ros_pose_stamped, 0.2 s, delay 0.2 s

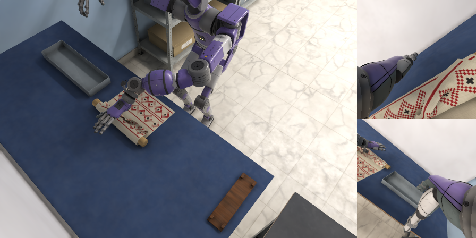R 392 -430 282, 0 0 -100, 100 0 0, 96, tips 15 -12 123, 21 106 124, 4 106 125, -13 107 122. L 752 -17 33, 38 -2 -92, -92 7 -38, 29, tips 55 -104 74, 26 -144 97, 5 -153 102, -18 -145 97. Base. Camera 1110 643 1107, -44 -33 -83, -60 80 0
right_pose: {position: {x: 0.3918, y: -0.4297, z: 0.2821}, orientation: {x: 0.707, y: 0.707, z: 0.000, w: 0.001}}
right_gripper: {position: 0.0960}
right_thumb: {thumb_x: 0.0149, thumb_y: -0.0120, thumb_z: 0.1231}
right_index: {index_x: 0.0211, index_y: 0.1056, index_z: 0.1242}
right_middle: {middle_x: 0.0039, middle_y: 0.1063, middle_z: 0.1253}
right_ring: {ring_x: -0.0126, ring_y: 0.1067, ring_z: 0.1216}
left_pose: {position: {x: 0.7518, y: -0.0166, z: 0.0326}, orientation: {x: -0.669, y: 0.718, z: -0.141, w: 0.133}}
left_gripper: {position: 0.0293}
left_thumb: {thumb_x: 0.0553, thumb_y: -0.1041, thumb_z: 0.0742}
left_index: {index_x: 0.0263, index_y: -0.1436, index_z: 0.0969}
left_middle: {middle_x: 0.0046, middle_y: -0.1531, middle_z: 0.1016}
left_ring: {ring_x: -0.0176, ring_y: -0.1450, ring_z: 0.0973}
base: {forward: 0.0000, left: 0.0000, turn_left: 0.000}

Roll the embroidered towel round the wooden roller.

right_pose: {position: {x: 0.3918, y: -0.4298, z: 0.2816}, orientation: {x: 0.708, y: 0.707, z: 0.001, w: 0.000}}
left_pose: {position: {x: 0.8174, y: -0.0301, z: 0.0064}, orientation: {x: -0.657, y: 0.717, z: -0.172, w: 0.157}}
left_gripper: {position: 0.0299}
left_thumb: {thumb_x: 0.0560, thumb_y: -0.1038, thumb_z: 0.0745}
left_index: {index_x: 0.0263, index_y: -0.1437, index_z: 0.0968}
left_middle: {middle_x: 0.0047, middle_y: -0.1531, middle_z: 0.1015}
left_ring: {ring_x: -0.0175, ring_y: -0.1445, ring_z: 0.0976}
base: {forward: 0.0002, left: 0.0000, turn_left: 0.000}
